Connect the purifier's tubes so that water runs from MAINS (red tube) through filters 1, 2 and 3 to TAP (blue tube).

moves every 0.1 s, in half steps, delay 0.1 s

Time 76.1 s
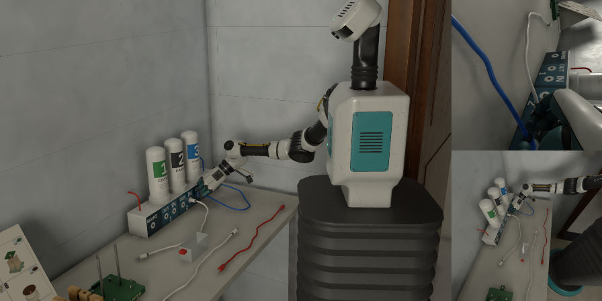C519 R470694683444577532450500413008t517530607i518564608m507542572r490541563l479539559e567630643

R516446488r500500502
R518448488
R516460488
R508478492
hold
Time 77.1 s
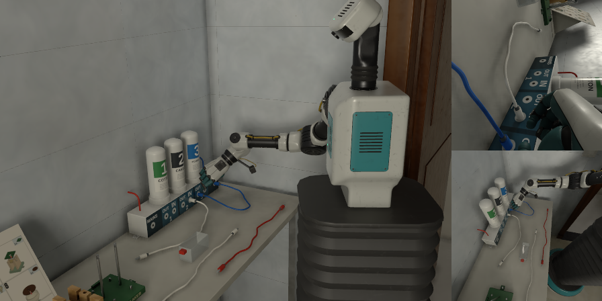C519 R473684680444577532451500413010t517530606i517565608m507544574r490541566l479539560e578627649

R474492416500482502500
R470492398500478502500
R464492389500476502500
R463492383500474502500
R462492381500474502500
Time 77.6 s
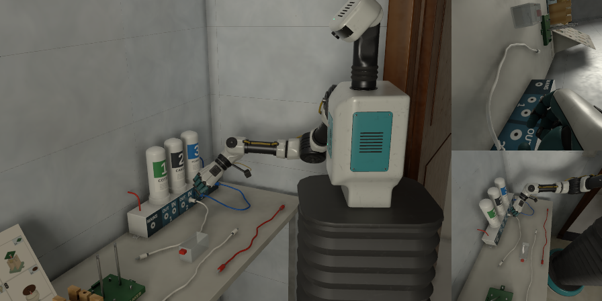C519 R467683661439576524464500407011t517529606i517565608m507544575r490541566l479539560e576633643

R465492383500474502500
R464492381500474502500
R463492383500474502500
R463492383500474502500
R463492383500474502500
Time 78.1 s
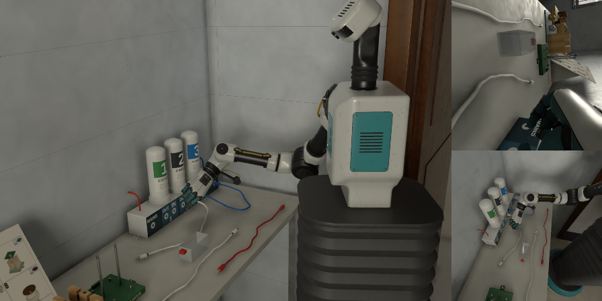C519 R458682633434575511484500401011t517529606i517565608m507544575r490541566l479539560e566643629

R465492383500474502500
R464492381499474502500
R465492383499474502500
R465492385499474502500
R466492387500474502500
